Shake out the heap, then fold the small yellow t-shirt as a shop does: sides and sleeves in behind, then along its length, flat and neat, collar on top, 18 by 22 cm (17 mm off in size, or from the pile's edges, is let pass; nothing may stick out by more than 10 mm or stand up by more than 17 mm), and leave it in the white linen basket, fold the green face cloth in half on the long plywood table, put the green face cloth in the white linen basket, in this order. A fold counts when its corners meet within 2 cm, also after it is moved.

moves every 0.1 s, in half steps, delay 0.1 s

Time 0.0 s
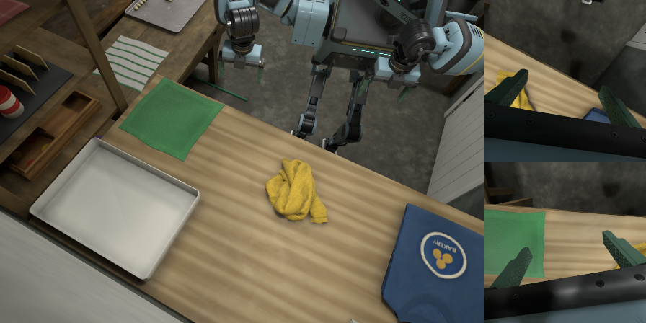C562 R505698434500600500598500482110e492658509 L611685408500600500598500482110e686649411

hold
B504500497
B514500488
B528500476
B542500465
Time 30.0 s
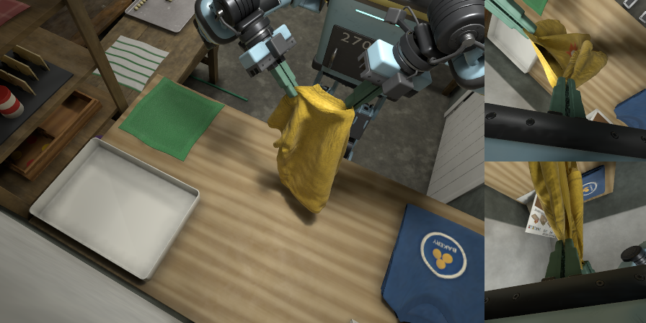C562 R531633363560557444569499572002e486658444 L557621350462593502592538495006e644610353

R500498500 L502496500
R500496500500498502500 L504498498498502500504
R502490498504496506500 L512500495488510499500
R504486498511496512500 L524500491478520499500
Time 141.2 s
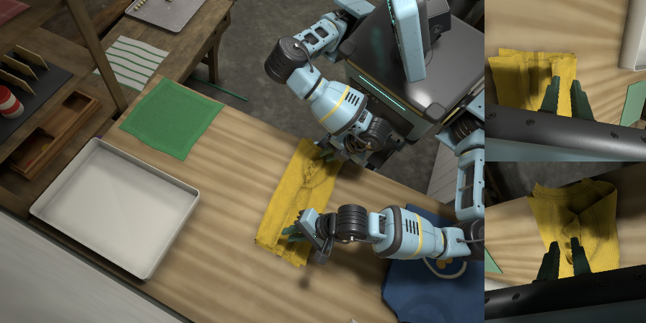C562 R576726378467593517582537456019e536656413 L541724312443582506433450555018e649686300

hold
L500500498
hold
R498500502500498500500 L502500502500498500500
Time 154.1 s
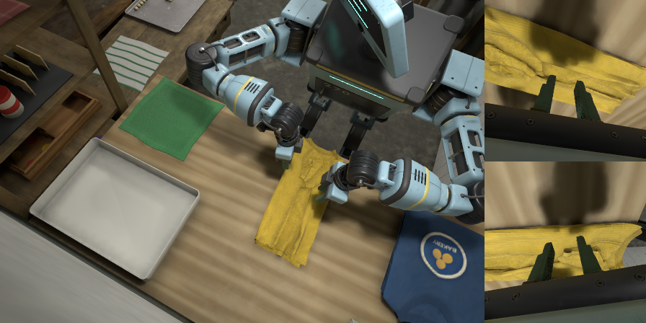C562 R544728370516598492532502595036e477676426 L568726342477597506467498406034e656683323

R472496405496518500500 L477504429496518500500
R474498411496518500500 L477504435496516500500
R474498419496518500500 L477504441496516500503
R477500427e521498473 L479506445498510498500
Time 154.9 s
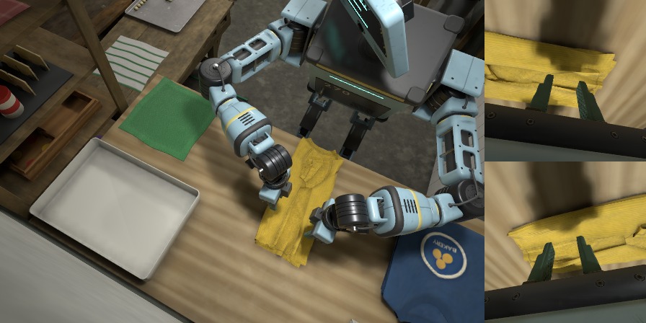C562 R533729336516598488547503588036e487676412 L559729316479597507452496412037e647684325

R477514439500500500500 L480514455e462496506
R479516441502502498500 L482516455500500498500e464496508
R481514445 L484516457500500498503
R482512447 L484514461
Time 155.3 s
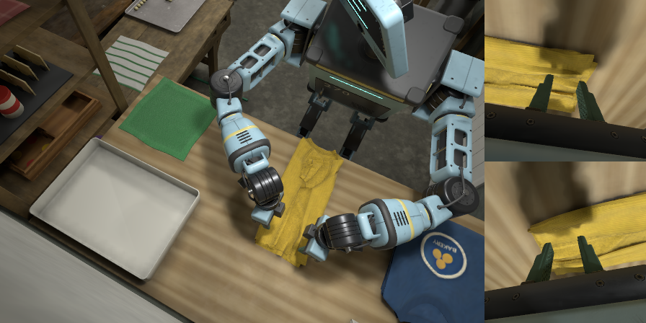C562 R528732323517598489548501588039e495679404 L555732306480598509452498412037e639684326

R484514453500500500500 L484514465502500498500
R486512459 L487512471
R486510467500500498500 L489510476
R493504480 L493506484500498500500
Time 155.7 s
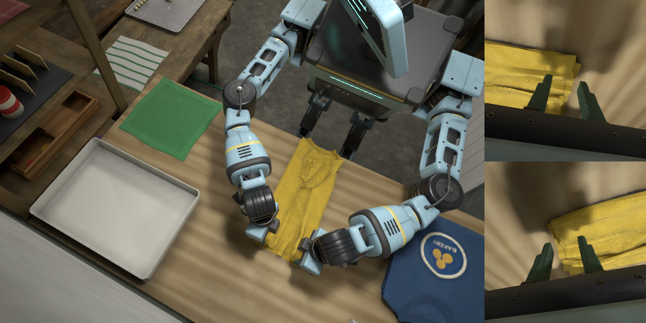C562 R525735314518598490548500588039e505681397 L552735299482598510452500412040e631684329

R498502492500500500500 L498502494
hold
hold
hold
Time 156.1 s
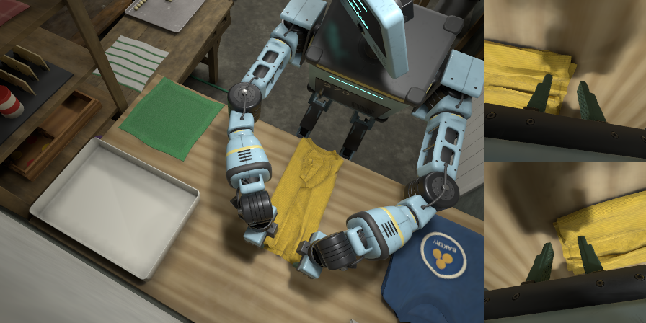C562 R524735312519598490547500588039e508681395 L551735298482598510453500412040e628685330

hold
R500508500502500500500 L500508500502500498500
R500518500504500498500 L500518500504500498500
R500526500504500498500 L500526502504500498500
R500526498504500498500 L502526500504500498497
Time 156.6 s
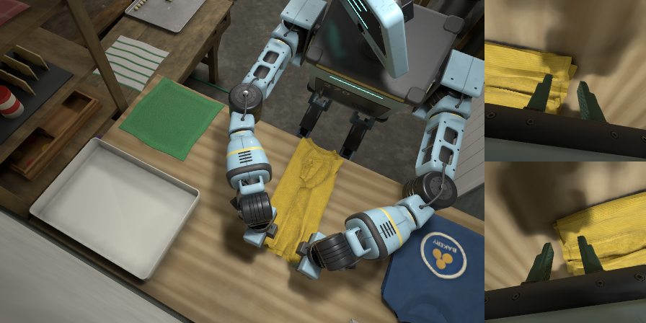C562 R524737313519598492548498588039e510682394 L551737298483598511453502412040e627685330

R500524498504500498500 L500524502504500498497
R500522498 L500522502504500498500
R500518500502500500500 L500518500
R500516500 L500514500
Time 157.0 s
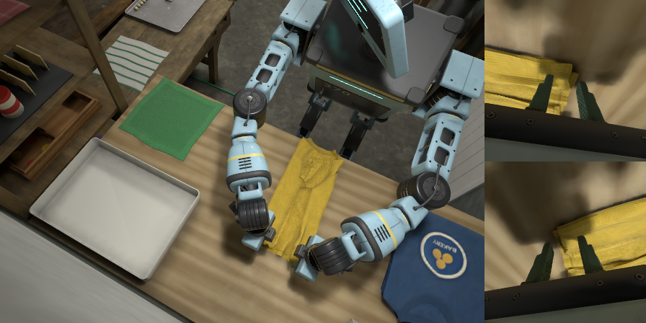C562 R524742312521598494548495588039e513685393 L551742298484598514453505412037e625688332

R500512500 L500512500
R500510500 L500510500
R500508500 L500508498
R500508500 L500508500
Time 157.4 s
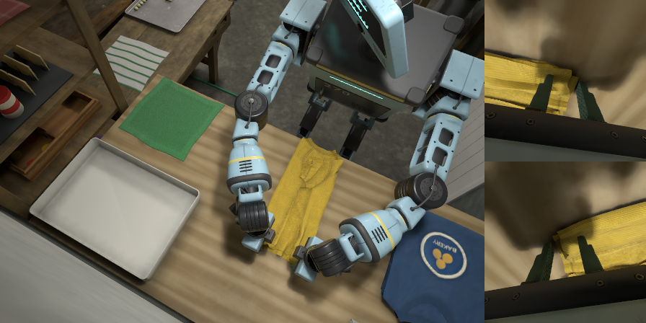C562 R524745312521598495548495588039e514687392 L551745298484598514453505412037e624689332

hold
hold
R500502498
hold
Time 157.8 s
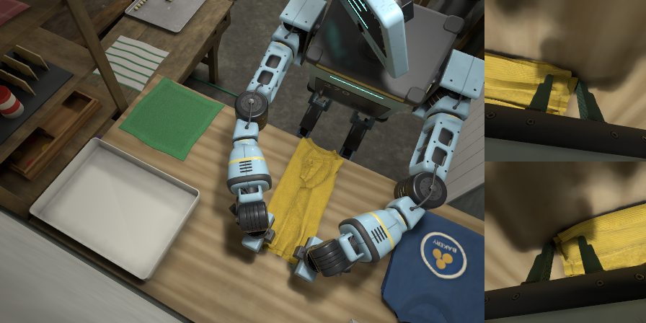C562 R524746312520598495548495588038e514687392 L551745298484598514453505412037e624690332

hold
hold
R500502502500500500492 L502506502500500500494
R502502504500500500486 L502506504500500500490
R502502506 L504506506500500500490
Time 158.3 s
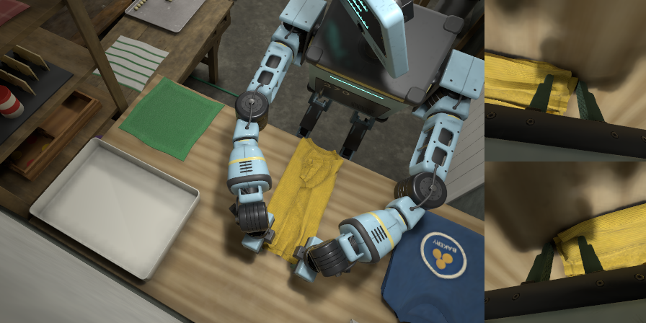C562 R524746313520598495548495588036e514687392 L551745298484598514453505412036e624690332

R502502506500500500493 L504508504500500500490
R502502506e488494507 L504508506
R502504506500500498494 L504508504500500500494
R502502506 L504508506
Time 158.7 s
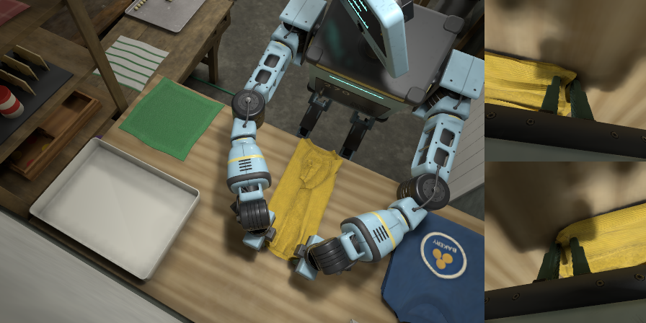C562 R525746314520598495547495588018e511687393 L552745300484598515453505412017e626690331

R504504506500500500495 L504508506500500500496
R504504504 L504508506
R504504504 L504508504500500500497
L502508504
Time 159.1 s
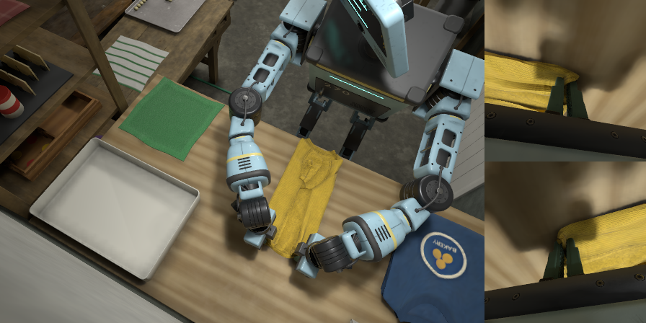C562 R525746315521598494547495588006e509686395 L553745301484598515453505412007e628690330

R500504502 L500508502500500498503
hold
R500504500500500500497 L500508502500500500497
hold
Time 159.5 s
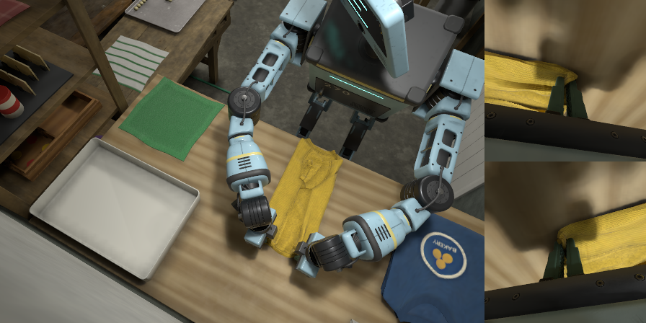C562 R526746315521598494547495588006e508686395 L553745301484598514453505412006e628690330

hold
L500508500
hold
R500502500
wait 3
R500496500 L500500500
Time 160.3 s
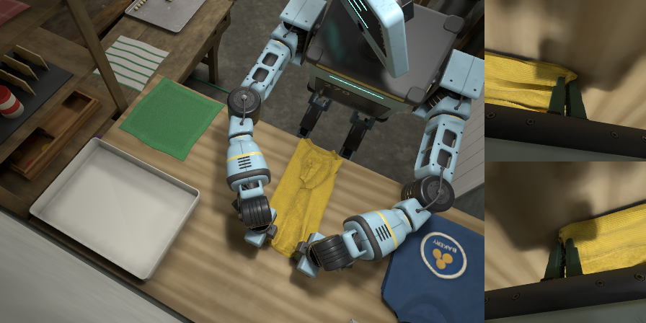C562 R526746316520598494547495588004e508686395 L553745301484598514452505412005e629690330

R500488500 L500492500
R500480500 L500484500
R500476500 L500478502e502482496
R500474500 L502474502
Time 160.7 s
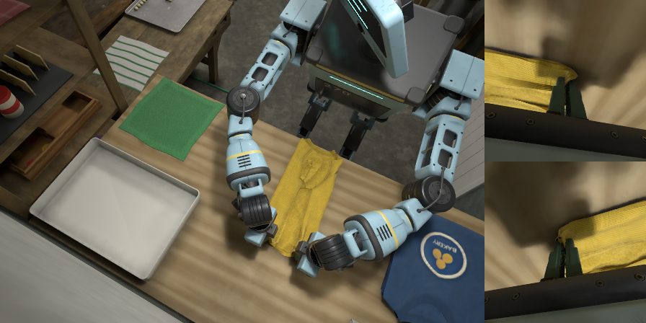C562 R526743316521598494547495588004e508685395 L553742301484598514452505412004e629690330

R500472500 L502472500
R502468502498500500500 L502468500498500500500
R502466504496500502500 L500466502496500502500
R500462504494500502500 L500460504494500504500
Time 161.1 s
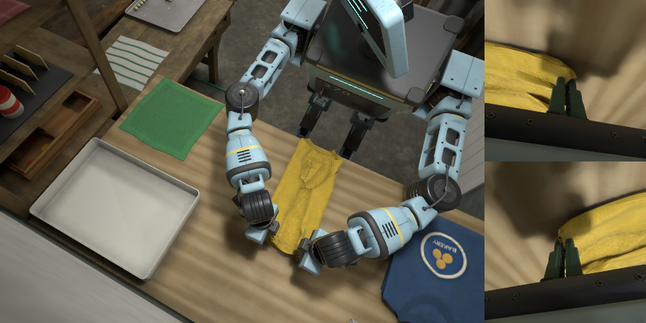C562 R526736316520598494547496588004e507682396 L553736302484598513452504412004e630686329

R500458506494500502500 L502456504494500504500
R502454506494500502500e482470511 L502454504494500502500
R502454508494500504500 L502452506494500502500
R504452508494500504500 L502452508494500502500
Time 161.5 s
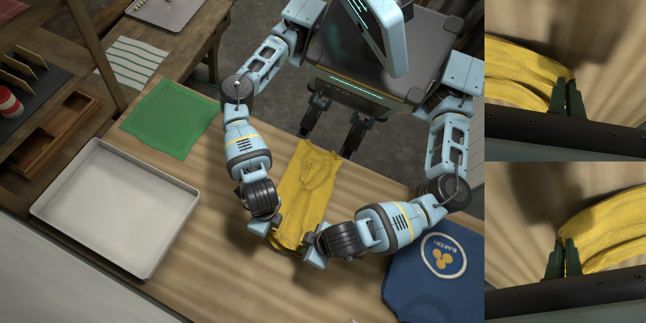C562 R526727317518598489548501588004e503678398 L553727303481598509452499412004e634682328

R504452508494500502500 L504452508494500504500
R504454508496500502500 L502454508494500504500e514470495
R502456508494500502500 L502456508494500502500
R502460508492500504500 L502458508494500504500
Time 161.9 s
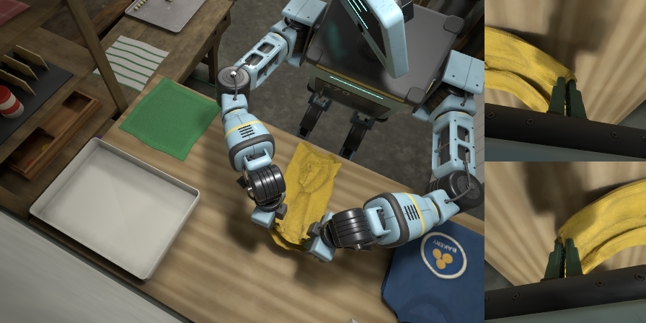C562 R527717318516598485547506588004e500672401 L554716304479598505452494412004e637677327

R502462510490500504500 L504460508492500504500
R506460510490500504500 L504460508490500504500
R504460510490500504500 L504460510490500504500
R505460512490500506500e489472515 L505460512490500506500
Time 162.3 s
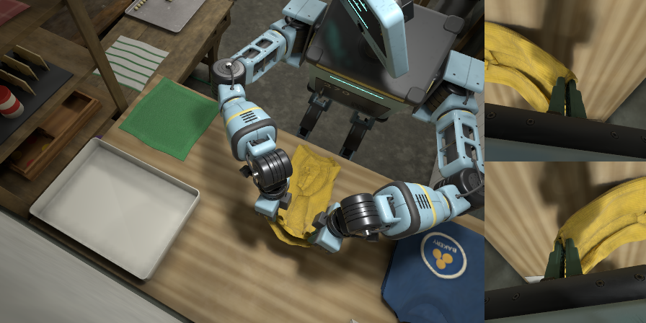C562 R528708320512597478547514587004e497668404 L555708306476597499453487413004e640672326

R505462512490500506500e489470517 L505460512490500506500
R505464512490500504500 L504464510490500506500
R504470510492500504500 L504468510490500504500
R502470508490500504500 L502470508490500504500
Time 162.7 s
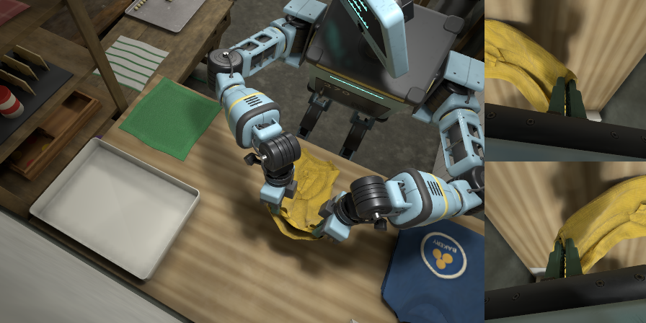C562 R529700323508595471547522586004e494663407 L556700309471595491454478414004e644669325

R504476508490500504500 L502476506490500504500
R502486504 L502486504
L500496502498500502500
hold
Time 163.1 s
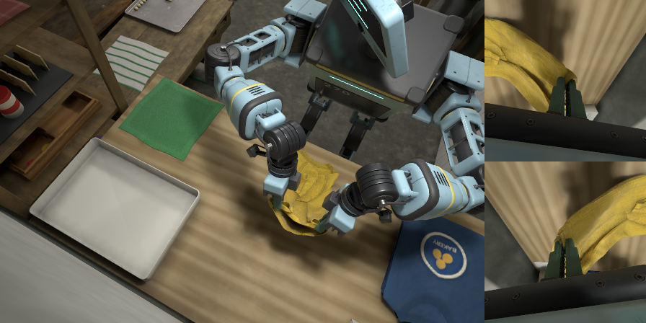C562 R529696324506594466546527584004e492660410 L557695310469594486454473415004e647666325

hold
hold
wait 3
R493500488498500502500 L493500488498500500500
R487500477496500502500 L487500477496500502500
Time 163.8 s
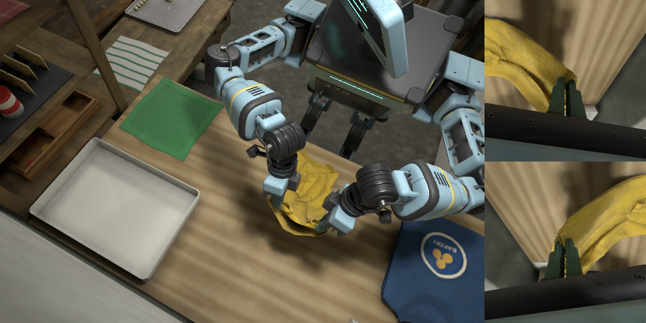C562 R529696324506594467546527584004e492660410 L557696310469594486454473415004e647667325

R480500467494500502500 L482502467494500502500
R478500461494500502500 L480502463494500502500
R480500459494500502500 L478500459496500502500e476494505
R478500457496500502500 L476500457496500502500e474494505
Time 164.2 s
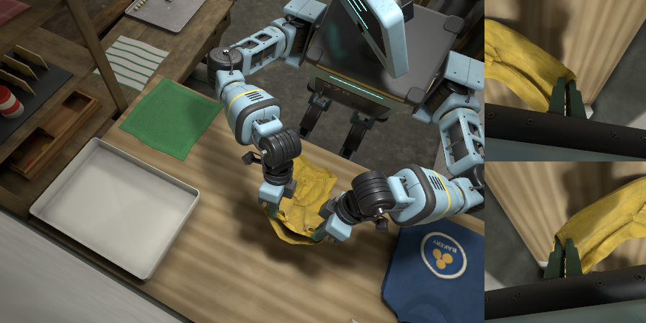C562 R526696318504593464546530584004e495661407 L553696303468593484455470416004e643667326

R478498457496500504500 L478500459494500502500e474498505
R478502459494500504500 L478502461494500502500e472502507
R480498463 L480500465494500504500e476500505
R483500471494500502500 L483500471e480500505
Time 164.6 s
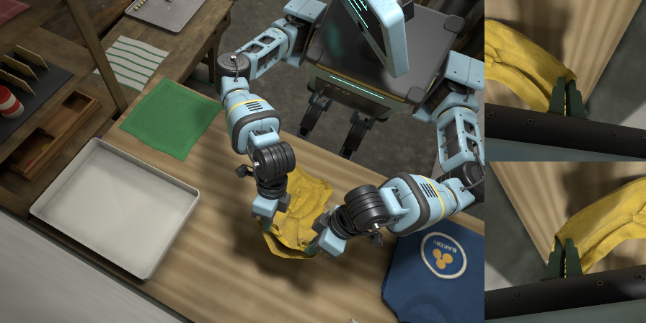C562 R521696309502592461545534583004e500662403 L548696295466592481455466417004e637666328

R489500478494500502500 L489502478496500502500e484500505
R493502486496500502500 L493500484494498502500e496498502
R498500492496500502500 L496500492494500502500
R500504498494500502500 L500504500496500502500
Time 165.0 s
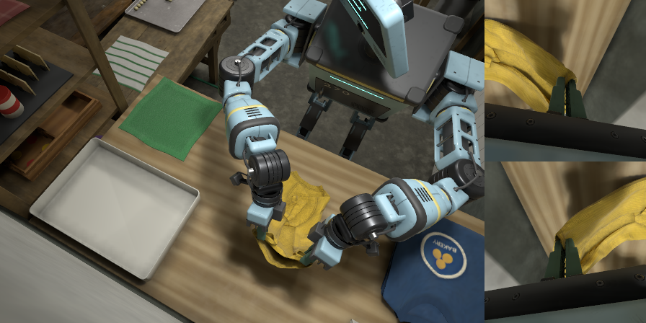C562 R518696304501591458544537582004e502662401 L545696290465591478456463418004e634666329

R502506508 L504506508496500502500
R507506518496500502500 L509506516496500502500
R515504527 L515504527
R522504539e471496525 L520504537498500502500
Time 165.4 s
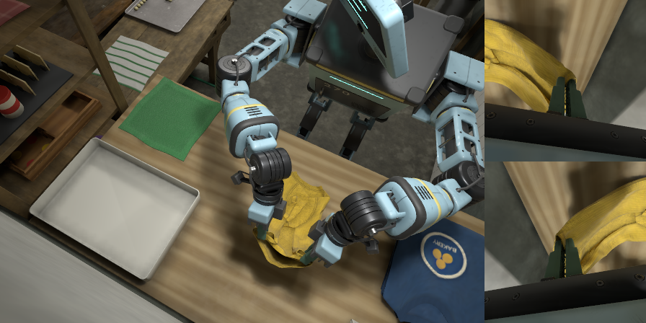C562 R519697305500589455544540580004e499663403 L546697291463590475456460420004e637667327

R524506549498500500500e467492530 L524504545496500502500
R524506551496500502500 L526504549
R524508551 L526506551498500502500
R526508549498500500500 L526506547498500502500
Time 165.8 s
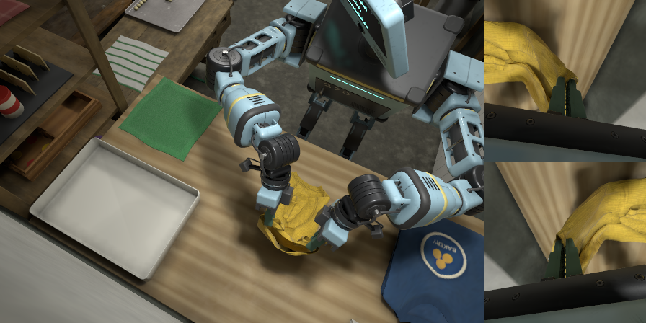C562 R524699314498588453543543579004e492662409 L551698300462589473457457420004e646668325

R524512547498500500500 L524510545498500502500
R522512545498500502500 L522512543498500502500
R522514545498500502500e483496521 L522514543496500500500e526498497
R524518545 L524516543496500500500
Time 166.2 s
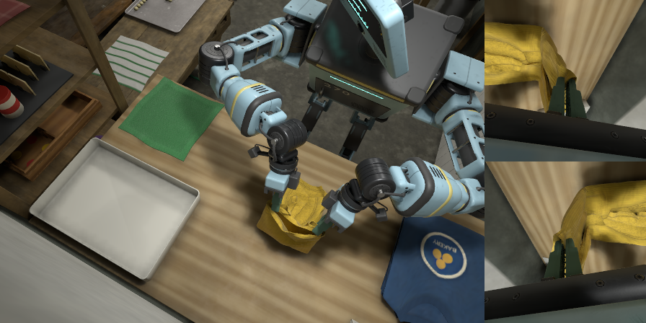C562 R529700324497587451543545578004e488662414 L556700310460587471458455421004e653670324

R522520545498500500500 L522516545
R520520543496500502500 L522520543498500502500
R520520539 L520520539
R518520535498498502500 L518520535498500502500
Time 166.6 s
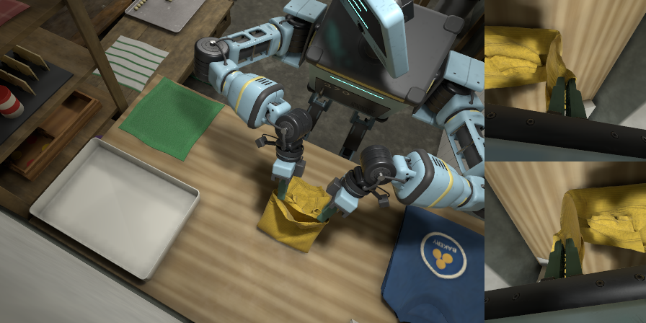C562 R534704334496586449542548577004e484663418 L561704319460586469458453422004e658670324

R516522533 L515522531
R515524531498500500500 L513524529498500500500
R513526527e494506506 L513526527496500500500
R513526525e494504506 L513526525
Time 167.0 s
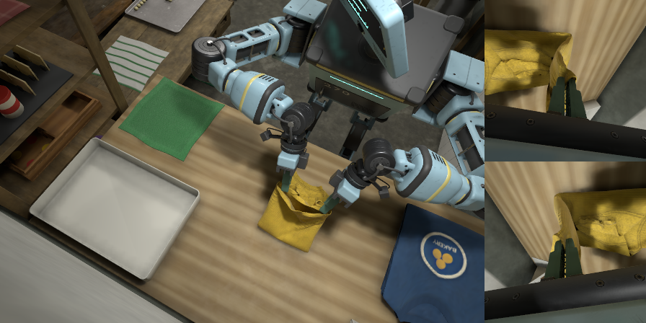C562 R538709341496585448541549577004e482665420 L565709327459585468459451423004e661673323

R513526525498500502500 L513526523498500502500e510508500
R511526524 L513526523
R509520520498500500500 L509518520498500502500
R507518516498500500500 L507518516498500500500
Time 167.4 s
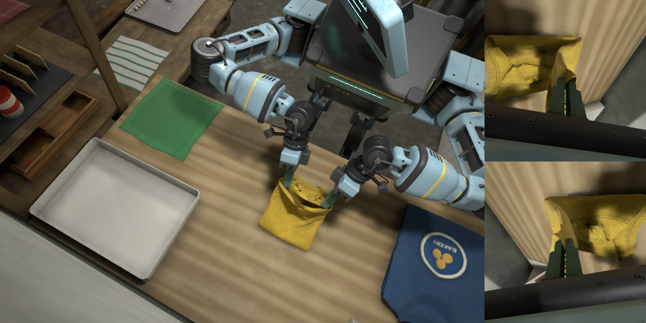C562 R541714346495584447541551576004e481666421 L568714332458584466459449424004e662675323

R504510510 L504510510
hold
hold
hold
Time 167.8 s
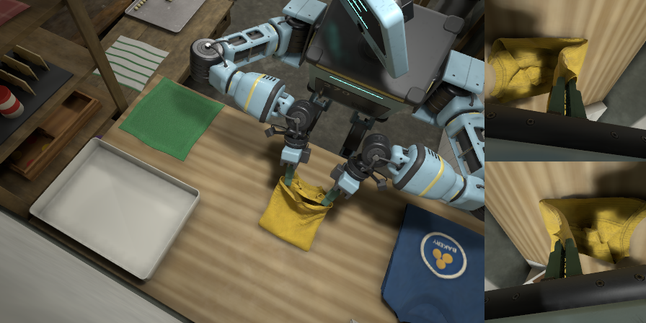C562 R542717348495584446541551575004e481668421 L569717334458584466459449424004e662676323

hold
hold
L500500498
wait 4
R502502500
R504508506 L504508508498500500500
R507516514498500502500 L509516516
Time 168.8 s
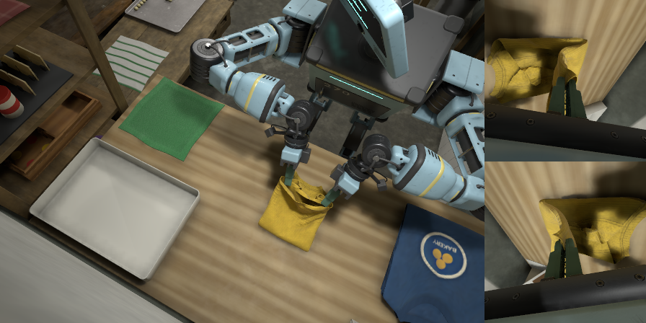C562 R542717348495584446541551575004e481668421 L569717334458584466459449424004e663676323

R507522518 L511522522498500502500
R509526520498500500500 L511526524498500502500
R511528522498500500500 L513528523
R509528522 L511528524498500500500
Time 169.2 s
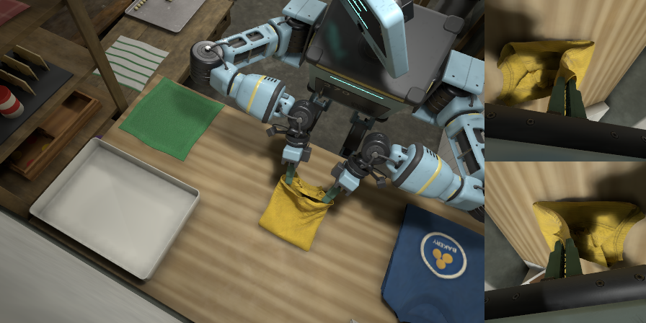C562 R543721352494583445541553575004e481670421 L571721338457583464460447425004e663679323

R509528522498500502500 L511528524498500502500
R509528522 L511528524498500502500
R509526520496500500500 L511526522496500500500
R509524518496500500500 L509526520496500500500
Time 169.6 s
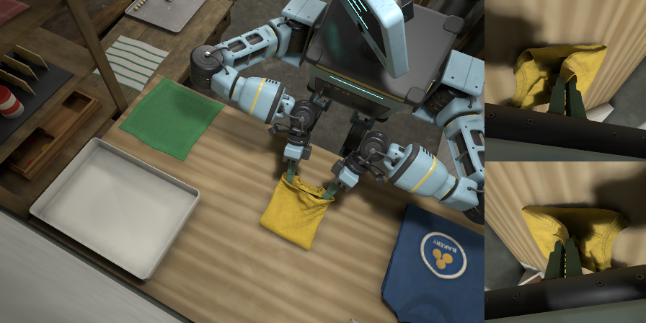C562 R545727356493582444540554574004e481674421 L574727343456582463460446426004e663683323

R507524516 L507526518
R509524516498500502500e500512496 L507524516498500502500
R507522514496500502500e502508496 L507522514
R507518512 L507520512498500502500
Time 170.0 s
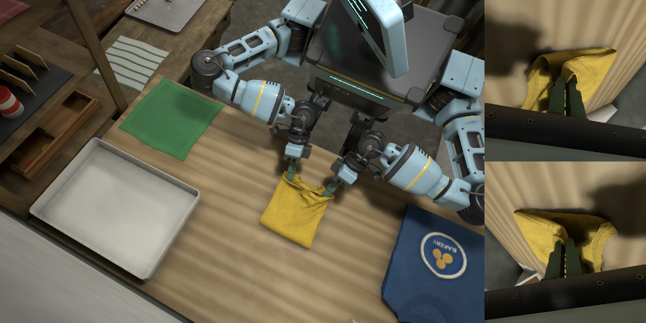C562 R547733360492581442540556573004e481678420 L575732347456581462461444427004e662686324

R504516510 L505516512
R504516510 L504514510498500500500e496504500
R504514508 L504512508
R504512506 L504512506
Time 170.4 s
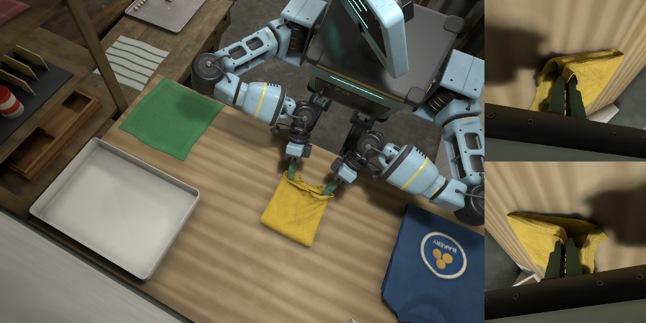C562 R548737362492580441539557572004e481680420 L576736349455580461461443428004e662689324

R502508506 L504510506
R502506504 L502508504
R500504502
hold
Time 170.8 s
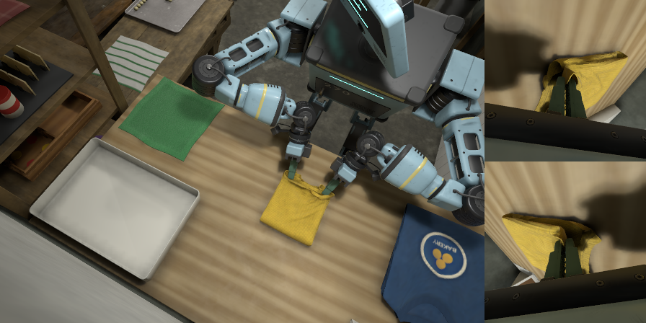C562 R549739363492580441539557572004e481681420 L577738350455580460461443428004e661690324

L500500500
hold
hold
R500500500500500500510 L500500500500500500510
R500500500500500500505 L500500500500500500505
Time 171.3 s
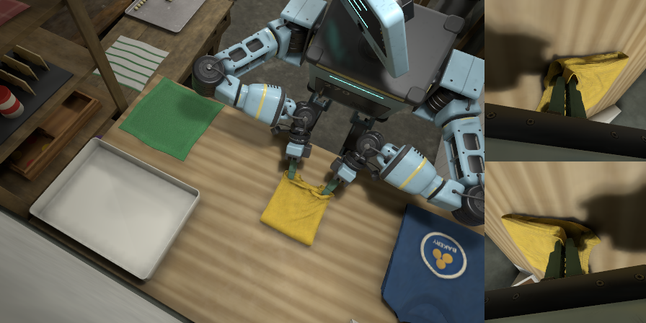C562 R549739363492580441539557572006e481681420 L577739350455580460461443428004e661690324

R500500502 L500498500500500500506
R500498502
R500498502500500500507
hold
